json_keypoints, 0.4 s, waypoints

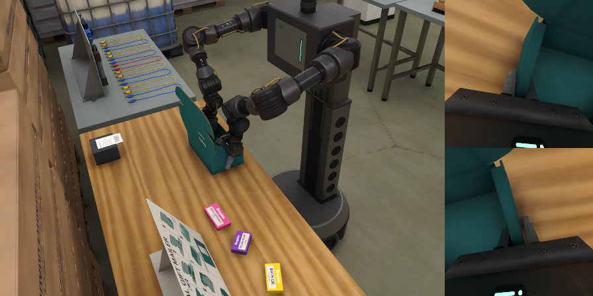R 516 -130 20, 29 -9 -95, -5 -100 8, 21. L 521 113 25, 32 0 -95, 2 -100 1, 14. Base. Camera 1061 1253 1117, -33 -71 -62, -88 47 -7
{"right": {"points": [481.3, -119.0, 134.8, 516.9, -109.4, 18.7, 515.0, -150.7, 22.1]}, "left": {"points": [482.5, 112.5, 138.3, 521.7, 95.8, 24.8, 521.1, 129.3, 24.6]}, "base": [0.0, 0.0, 0.000]}

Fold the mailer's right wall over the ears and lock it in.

{"right": {"points": [479.5, -122.2, 161.4, 521.3, -101.0, 48.1, 519.3, -151.4, 49.1]}, "left": {"points": [489.9, 107.1, 160.7, 529.3, 83.0, 47.2, 530.5, 132.5, 47.9]}, "base": [0.1, 0.0, 0.000]}
